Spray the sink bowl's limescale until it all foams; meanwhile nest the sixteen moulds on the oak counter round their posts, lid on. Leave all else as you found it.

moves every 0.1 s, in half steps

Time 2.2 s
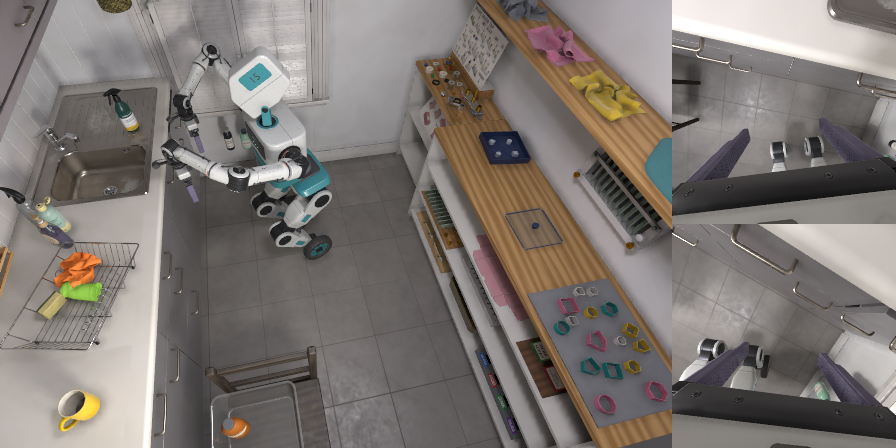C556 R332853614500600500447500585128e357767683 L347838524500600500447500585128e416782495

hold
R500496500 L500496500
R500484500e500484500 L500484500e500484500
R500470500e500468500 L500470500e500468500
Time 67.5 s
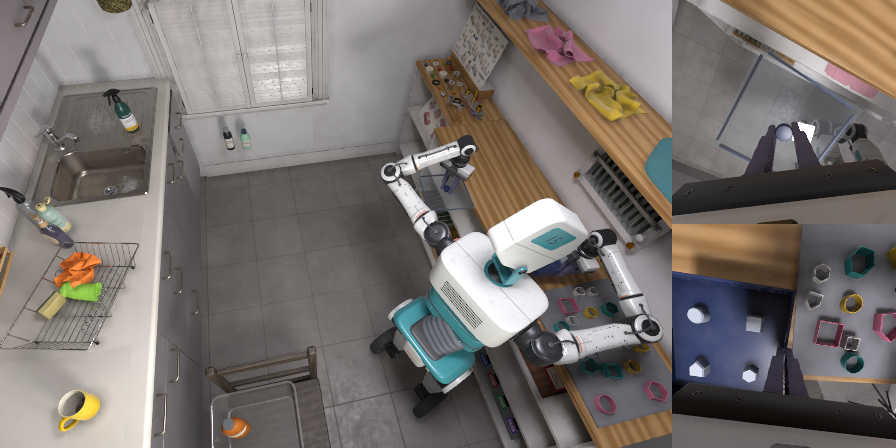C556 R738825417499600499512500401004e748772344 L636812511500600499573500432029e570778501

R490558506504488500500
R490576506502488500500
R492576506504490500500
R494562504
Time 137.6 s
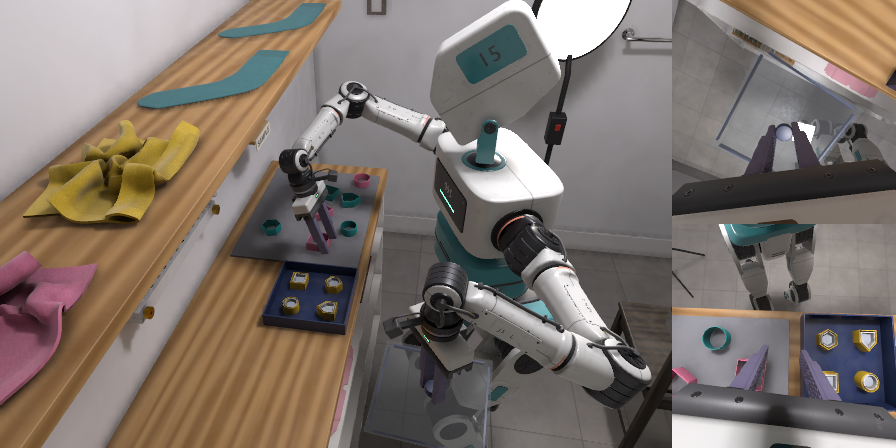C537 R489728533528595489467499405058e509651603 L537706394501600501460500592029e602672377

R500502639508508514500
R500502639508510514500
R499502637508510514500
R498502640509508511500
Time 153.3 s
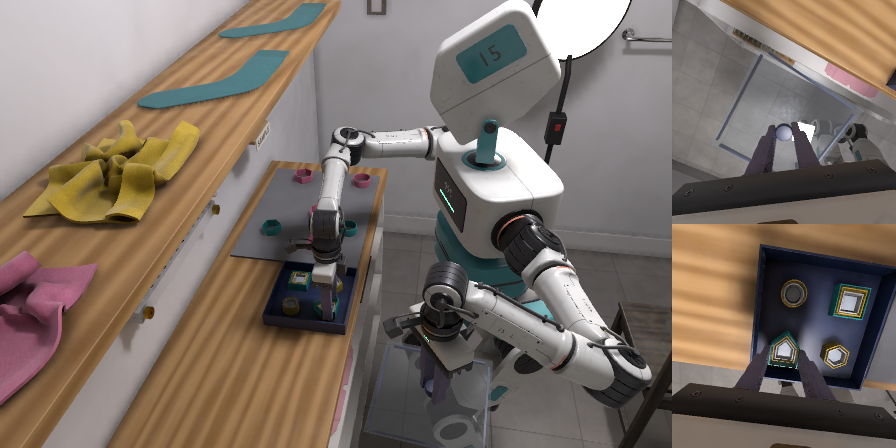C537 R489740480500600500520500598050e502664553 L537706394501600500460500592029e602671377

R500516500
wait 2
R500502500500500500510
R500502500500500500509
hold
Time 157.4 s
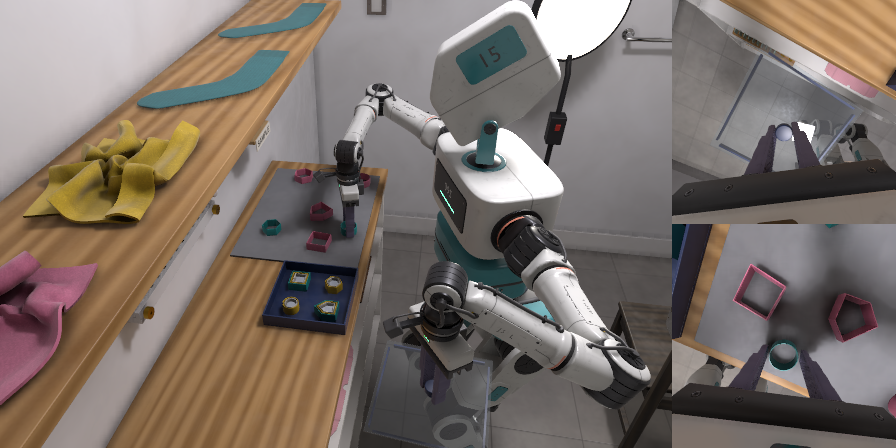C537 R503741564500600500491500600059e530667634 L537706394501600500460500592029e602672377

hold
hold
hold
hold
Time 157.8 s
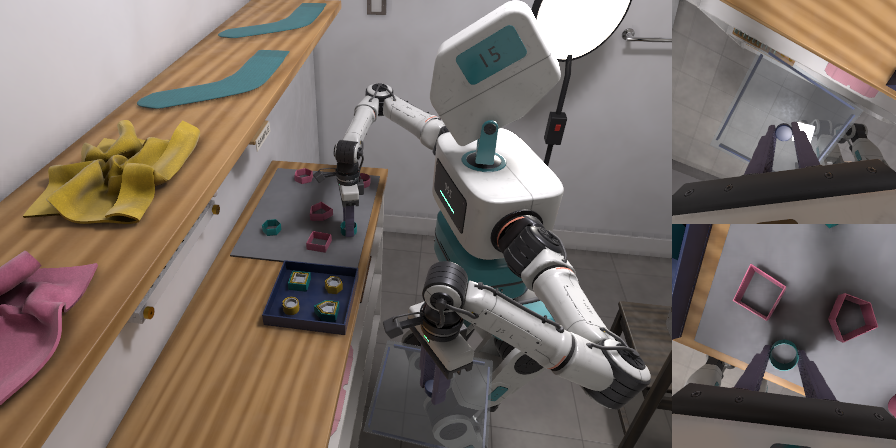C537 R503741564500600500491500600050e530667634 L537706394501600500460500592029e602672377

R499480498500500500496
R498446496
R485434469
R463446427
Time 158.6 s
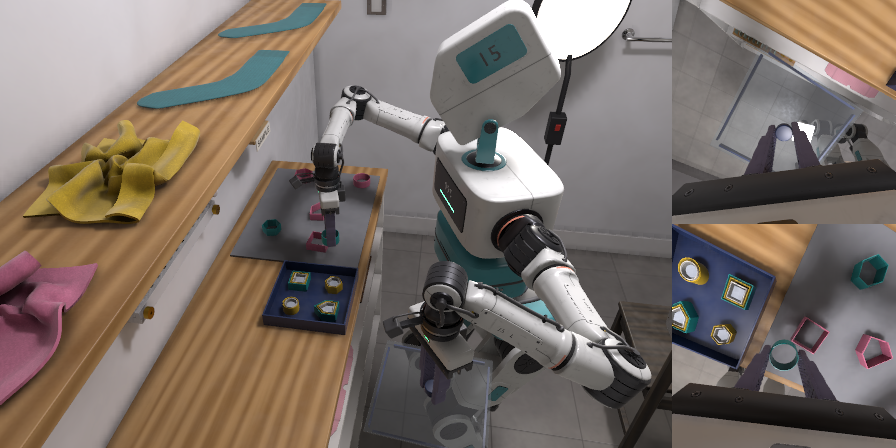C537 R488728534501600501491499600050e510658609 L537706394501600500460500592029e602671377

R438502378e452498379
R438502378e463498377
R436502379
R436502379
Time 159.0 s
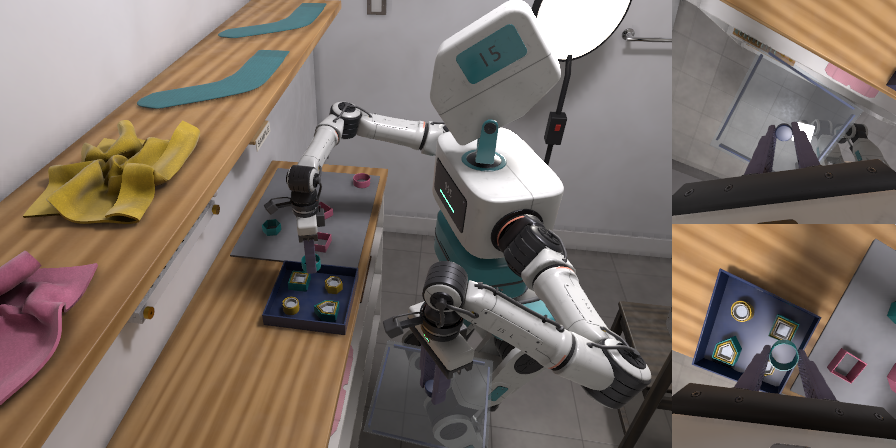C537 R475728507502600501491499600050e501658580 L537706394501600500460500592029e602671377

R440504388
R448512402
R457516423
R469518448
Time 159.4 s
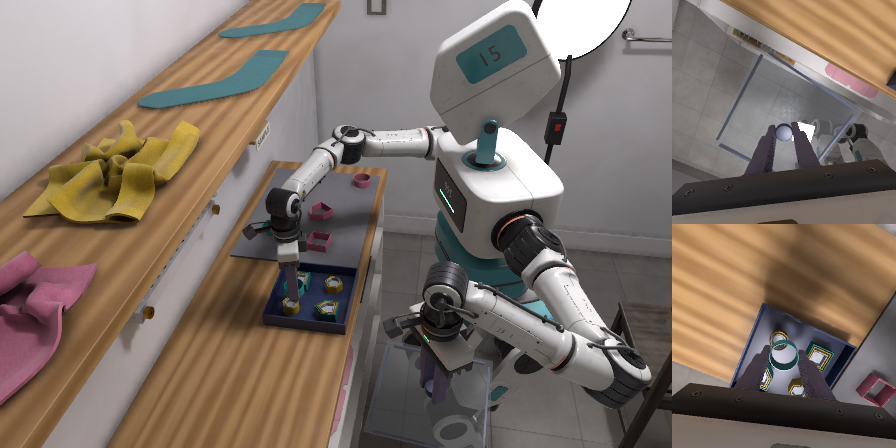C537 R465730487502600500491500600050e502663554 L537706394501600500460500592029e602671377

R479514472
hold
R496502500
hold
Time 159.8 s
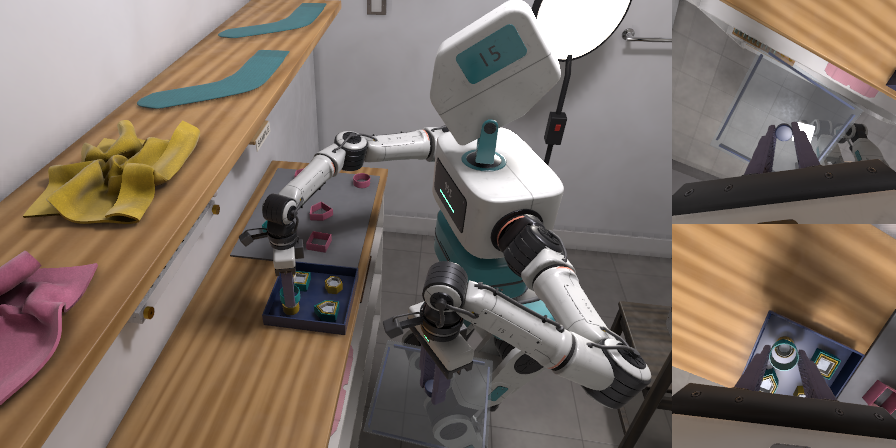C537 R463732485500600500491500600050e504664548 L537706394501600500460500592029e602671377

hold
hold
R498512501
R496524502
R496528502
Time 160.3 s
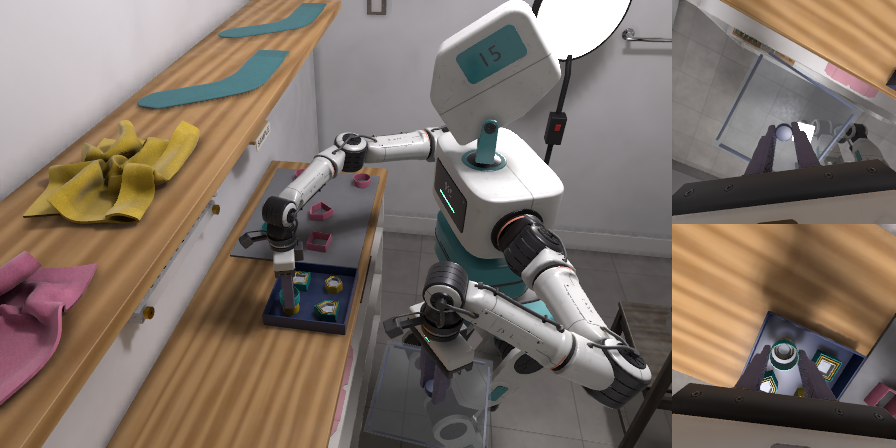C537 R463734485500600500491500600050e504666548 L537706394501600500460500592029e602672377

R499524503
R501524502
R500524500
R500522500
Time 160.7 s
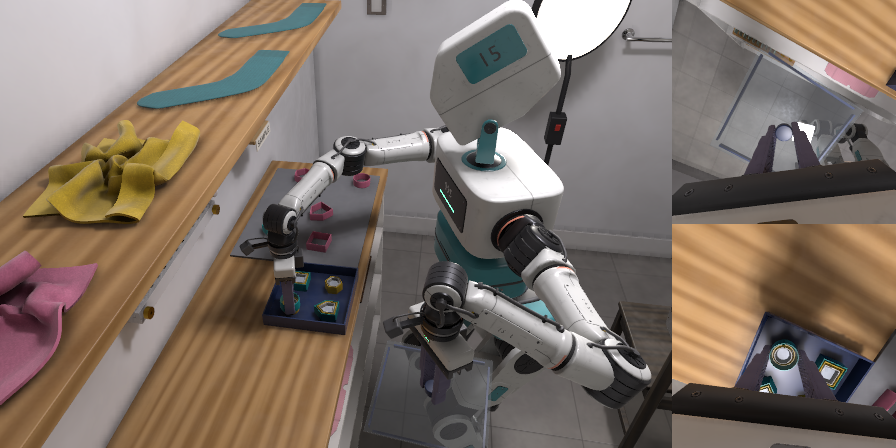C537 R463740485500600500491500600050e503668548 L537706394501600500460500592029e602672377

R500520500
R500512500
hold
hold
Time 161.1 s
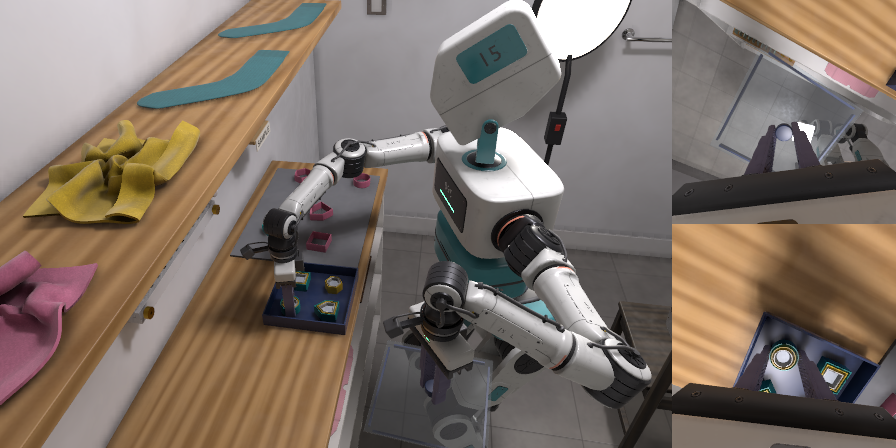C537 R463742485500600500491500600050e503670548 L537706394501600500460500592029e602671377

R500502500500498500510
R500502500500500500509
hold
hold
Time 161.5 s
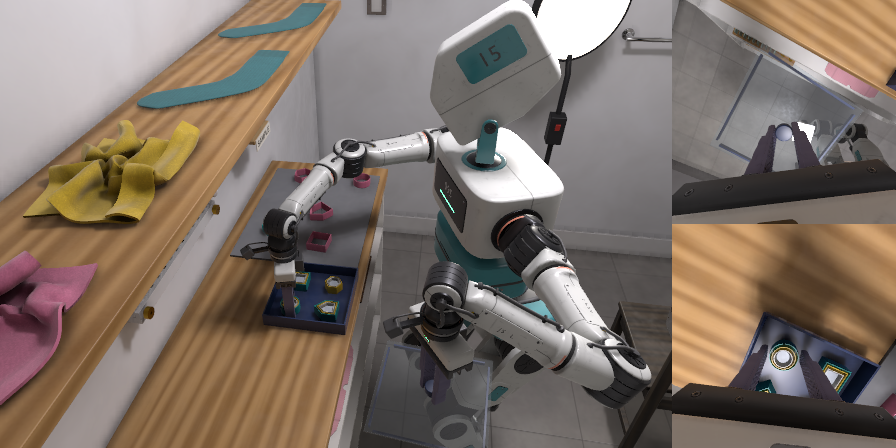C537 R463743485500600500491500600059e503670548 L537706394501600500460500592029e602672377

hold
hold
R500482500
R499448503
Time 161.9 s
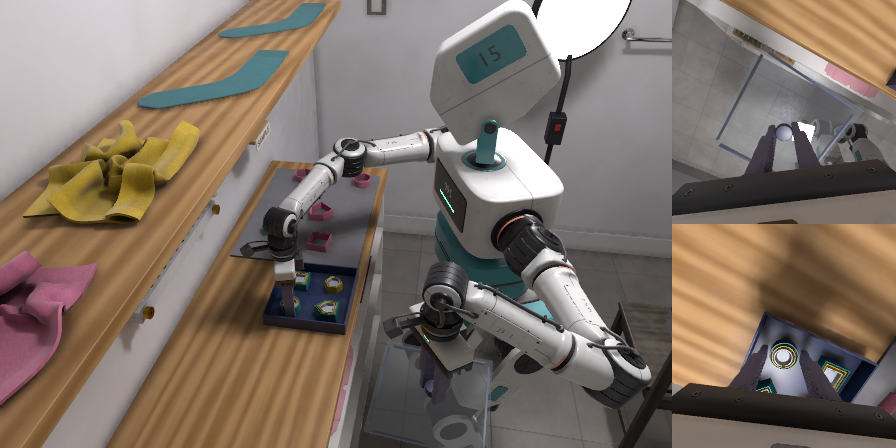C537 R463740485500600500491500600059e503669548 L537706394501600500460500592029e602672377

R497432529500510500500
R491440577500528500500
R485462615500542500500
R485484630500548500500
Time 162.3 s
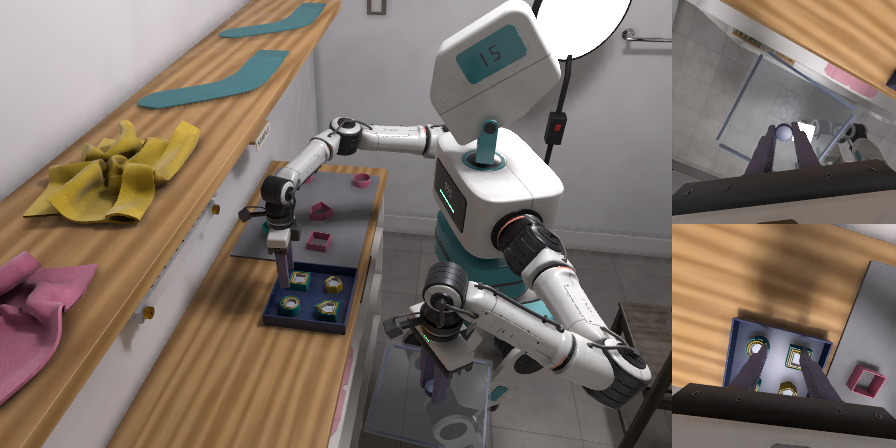C537 R460729503500600500514500599059e501662564 L537706394501600501460500592029e602672377

R486496632500548500500
R486500632499548498500e511486615
R482502633501548497500e516492600
R477500631501548497500e521500591
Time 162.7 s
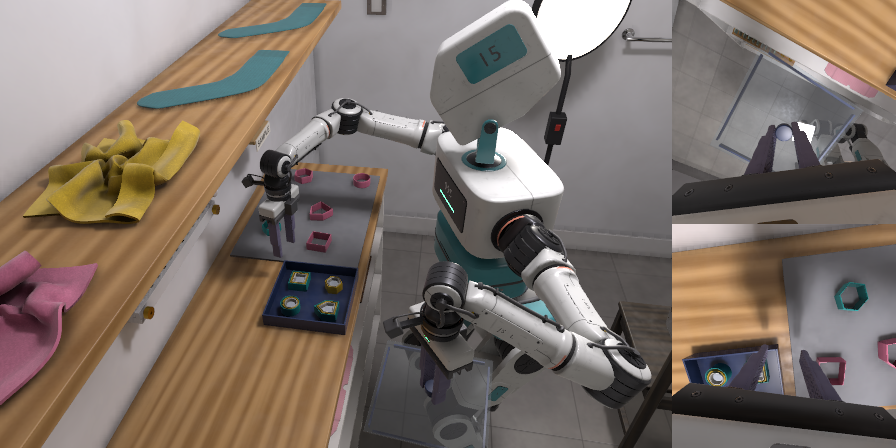C537 R457729528500600499545501589059e502659589 L537706394501600501460500592029e602672377

R469502628502546499500e525502581
R464500626502546499500
R460504617502542499500
R460510601500534500500
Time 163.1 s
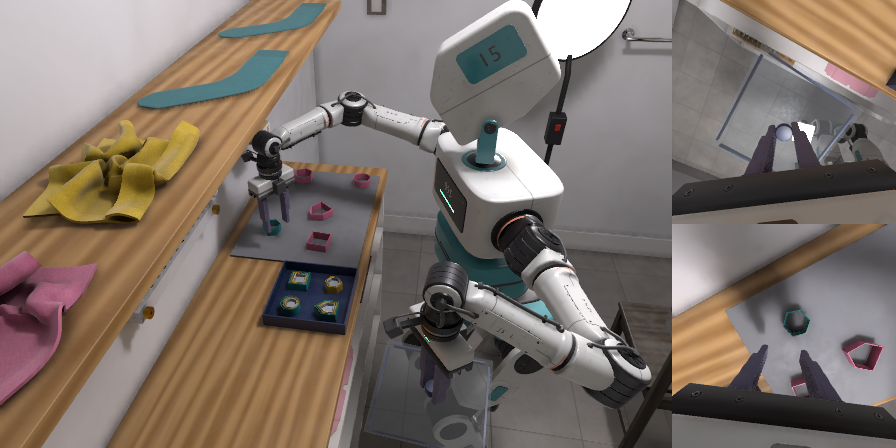C537 R450729556500600500572500569059e507660604 L537706394501600500460500592029e602672377

R465516577500526500500
R472514553503518501500
R485510530503510501500
R494504511
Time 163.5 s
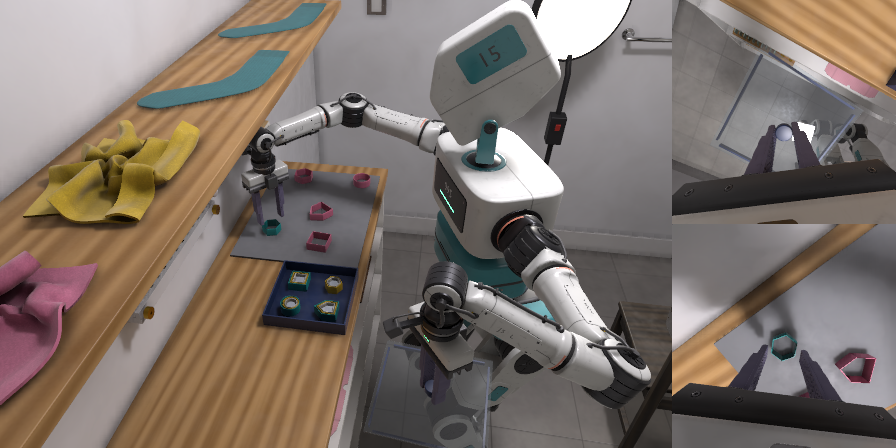C537 R444732568500600500582500558059e508663607 L537706394501600500460500592029e602672377

hold
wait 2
R500500500
hold
hold
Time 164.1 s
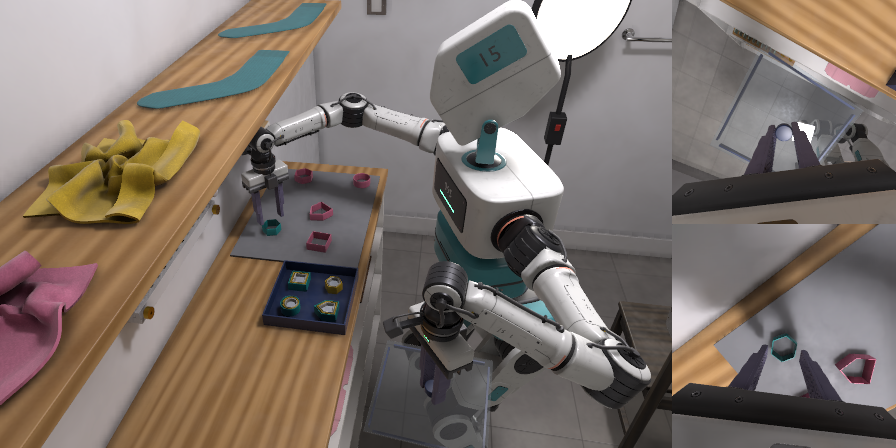C537 R444732568500600500582500558059e508663607 L537706394501600500460500592029e602672377

R498520501
R498540501
R498546501
R500538500
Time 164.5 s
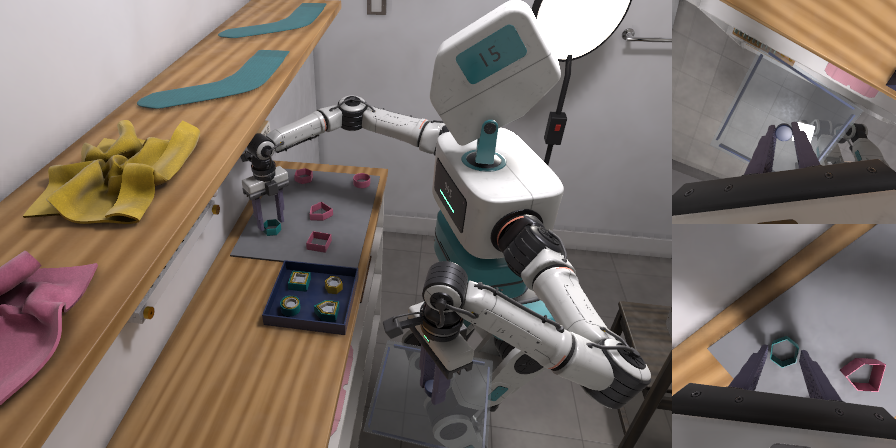C537 R443738568500600500582500558059e508666607 L537706394501600500460500592029e602672377

R500520500500502500500
hold
R500500500
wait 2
R500500500500500500488
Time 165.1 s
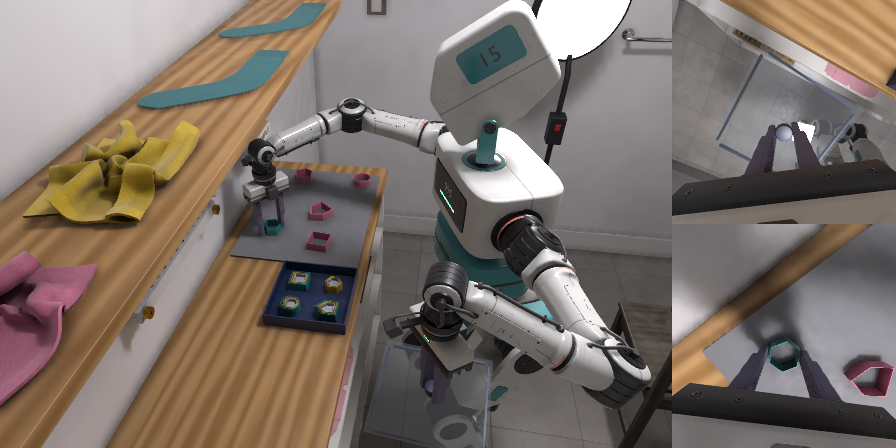C537 R443741568500600500582500557059e507667607 L537706394501600500460500592029e602672377

hold
hold
hold
R500494500
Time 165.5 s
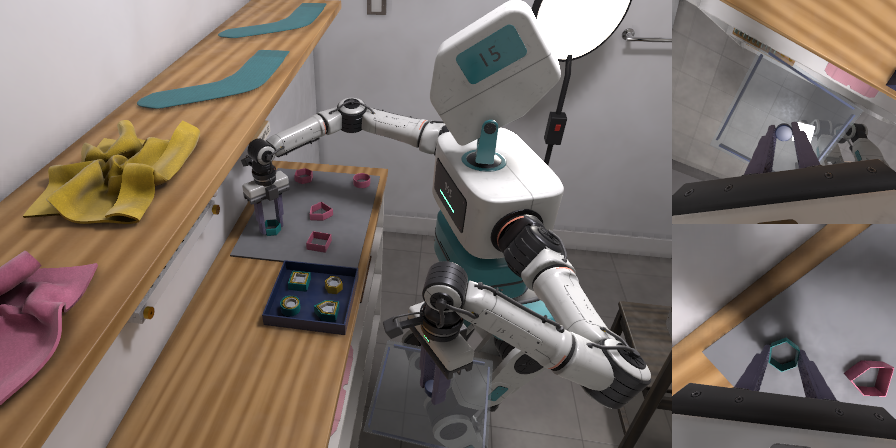C537 R443741568500600500582500557050e507667607 L537706394501600500460500592029e602672377

R500468500500500500496
R506440493
R531438459498504501500e504464500
R555454425500510500500
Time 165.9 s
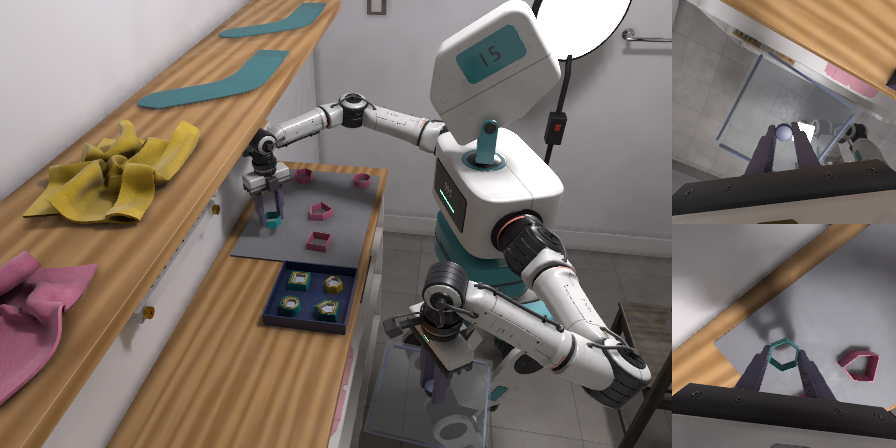C537 R446732565500600500583501556050e508662607 L537706394501600500460500592029e602671377

R569476406500512500500
R573492400499512498500
R575498399499512498500
R574498397499512498500
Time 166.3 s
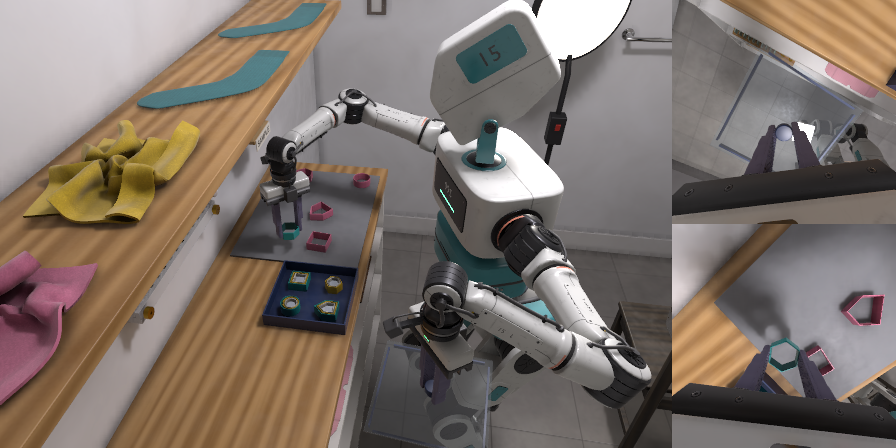C537 R462728544499600501588500548050e507658603 L537706394501600500460500592029e602671377

R574500397497512499500e487480453
R574502397497514499500e486482447
R573500400499514498500e485486439
R570502403499512498500
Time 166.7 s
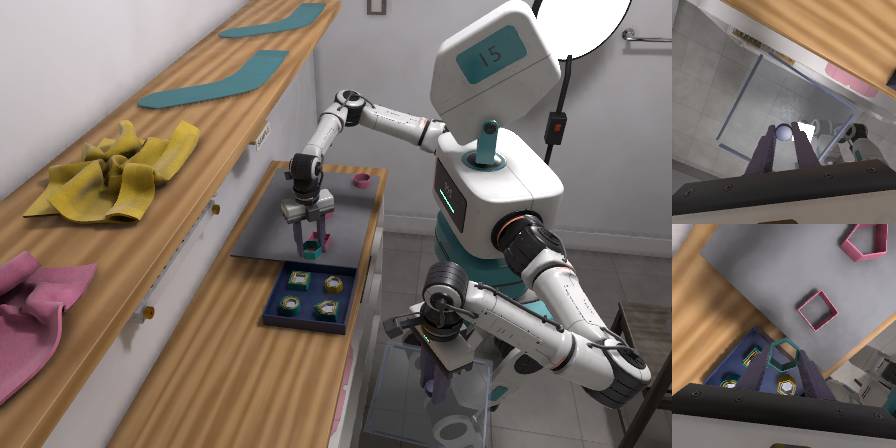C537 R478728521500600500592500539050e504655591 L537706394501600500460500592029e602672377

R562508415498510501500
R552514428498510501500
R538514447
R525514466499504498500
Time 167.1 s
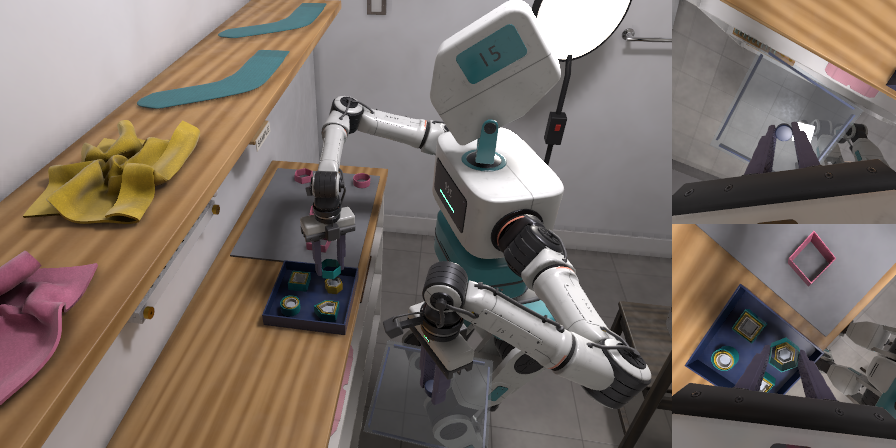C537 R489731506499600500594501533050e502654579 L537706394501600500460500592029e602671377

R511508485
hold
R500500500
hold
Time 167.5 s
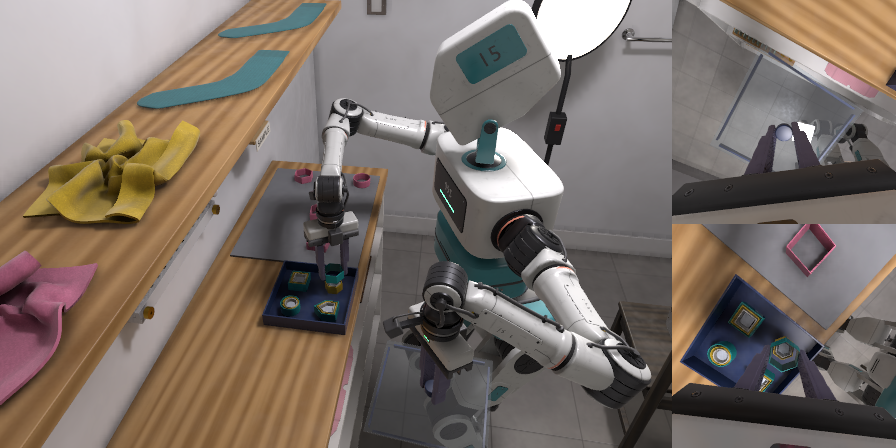C537 R491732504500600500595500532050e502655578 L537706394501600500460500592029e602671377

hold
R499514498
R501530497
R499536498
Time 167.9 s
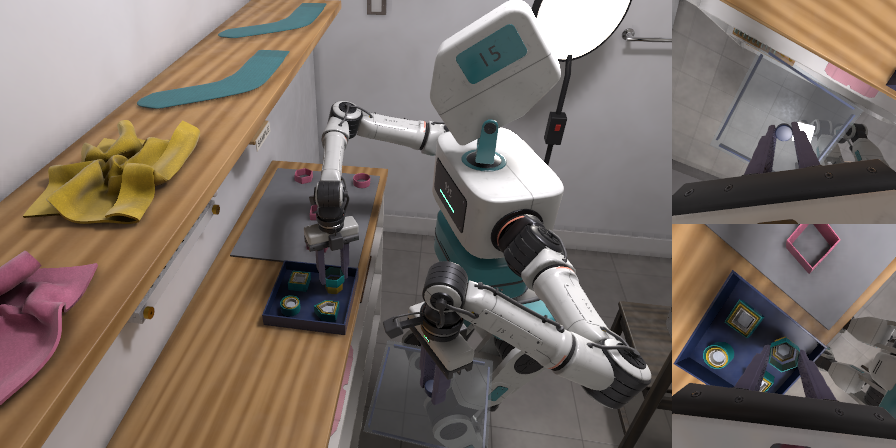C537 R491736503500600500595500532050e501656577 L537706394501600500460500592029e602672377

R500532500
R500530500
R501526502
R501516502
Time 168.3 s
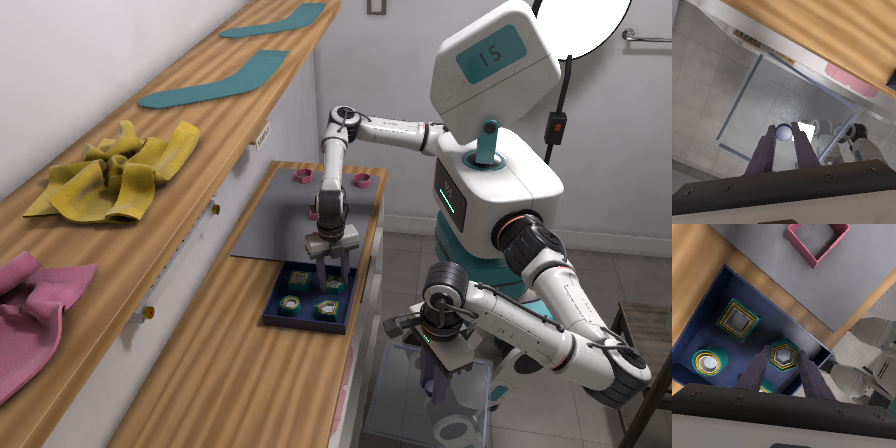C537 R491742503500600500595500532050e501660576 L537706394501600500460500592029e602671377

hold
hold
R500502500500502500518
hold
hold
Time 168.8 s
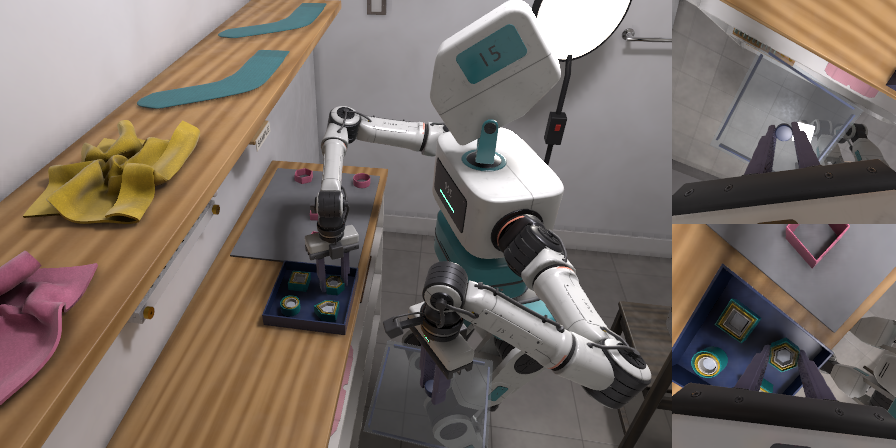C537 R491742503500600500595500531051e501660576 L537706394501600500460500592029e602671377

hold
hold
hold
R500480500
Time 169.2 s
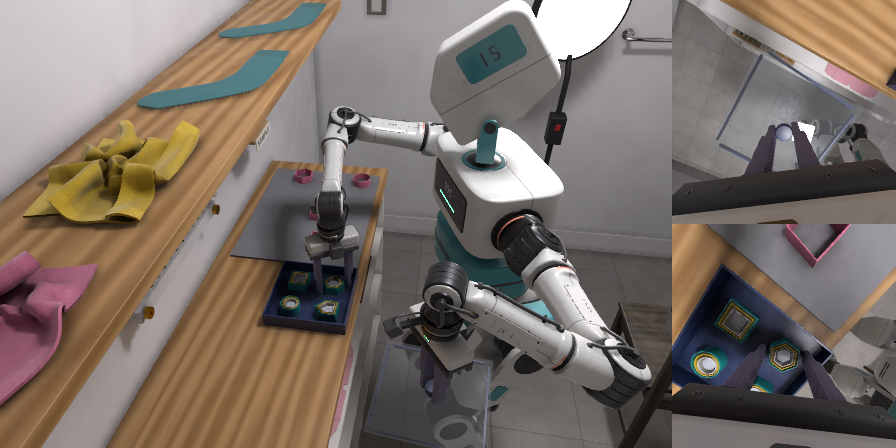C537 R491742503500600500595500531068e501660576 L537706394501600500460500592029e602672377

R499446503
R501430532500502500500
R504442583500508500500e521462582
R509464620500512500500
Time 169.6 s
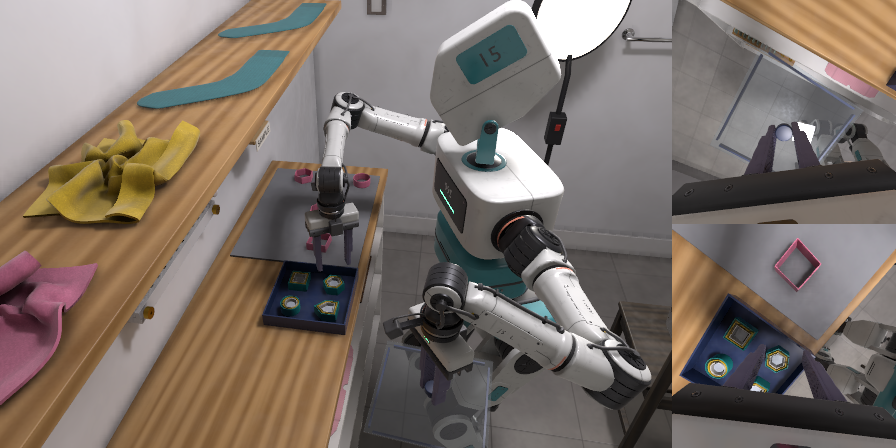C537 R491729515499600500596501528068e503653586 L537706394501600501460500592029e602672377

R515484633500514500500
R518498636502514499500
R520502635502514499500
R518502636502514499500e573514617
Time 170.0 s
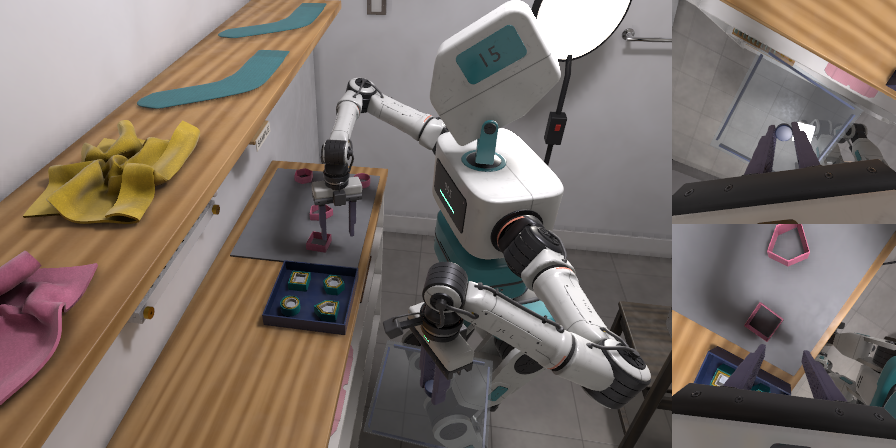C537 R495728544499600499598501517068e514654614 L537706394501600501460500592029e602672377

R516502636502514499500
R512502638502514499500
R506502638501514497500
R497500638502514499500
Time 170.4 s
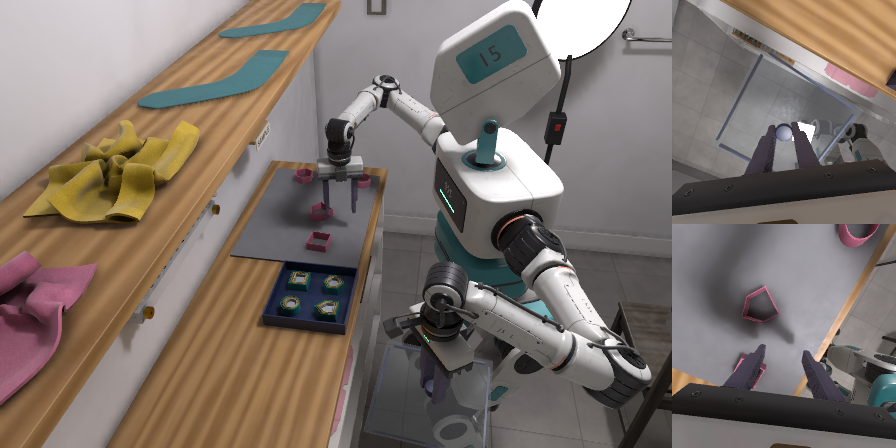C537 R497728573499600498600501507068e534662636 L537706394501600501460500592029e602672377

R486500638504514498500
R477502636504514498500
R465502634502512499500
R454502632502512499500
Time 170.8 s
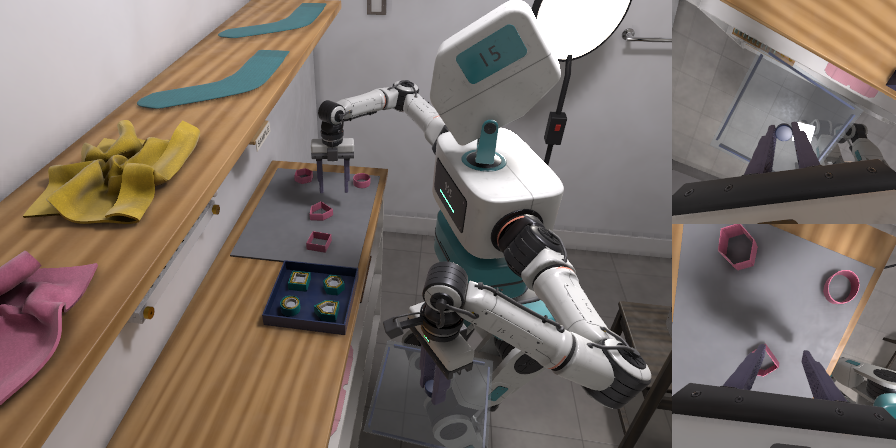C537 R491728602500600498600500497068e551670646 L537706394501600500460500592029e602672377

R443502628504512498500
R434502623504510500500
R428502619503510501500e478484490
R426506609503510501500
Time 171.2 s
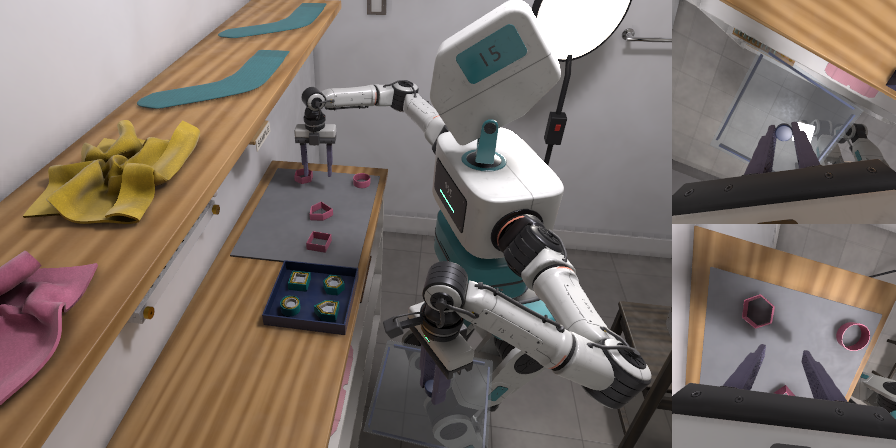C537 R477729628500600499599499489068e551670646 L537706394501600500460500592029e602671377

R429512595503508501500
R441518572503506501500
R454514552503504503500
R472508531
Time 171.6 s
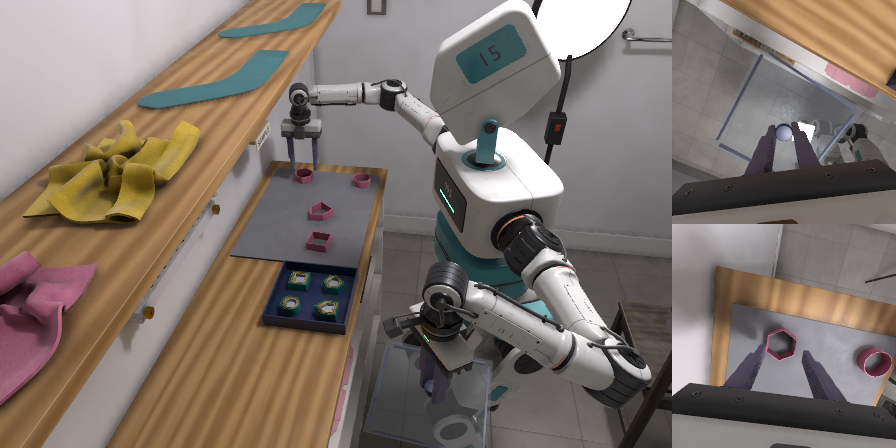C537 R466732642500600499599500485068e542667642 L537706394501600500460500592029e602671377

hold
R497502503
hold
hold
hold
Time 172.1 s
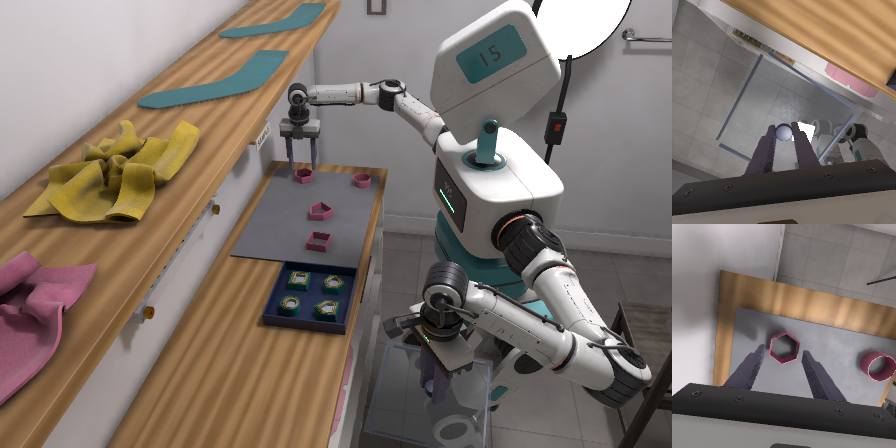C537 R465732642499600500599501485068e541667641 L537706394501600500460500592029e602671377

R501520502
R499540503501502497500
R499546503
R500538500500500500500
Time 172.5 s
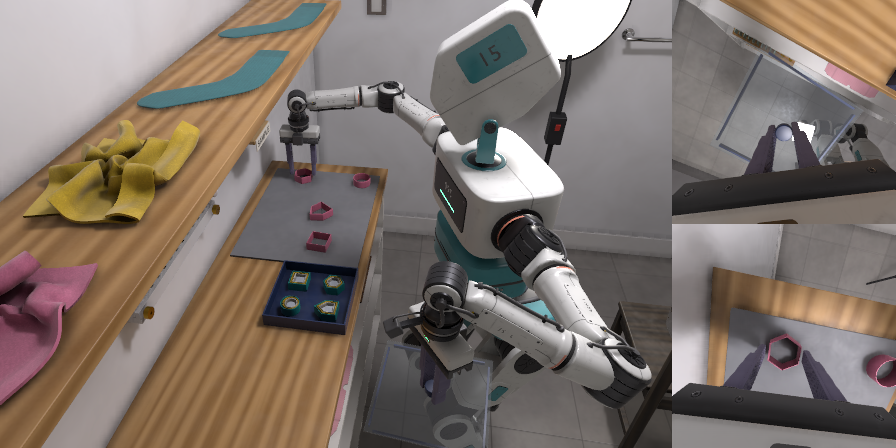C537 R465739643501600500599499484068e540669641 L537706394501600500460500592029e602671377

R502522499
R500506500
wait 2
R500500500500500500488
hold
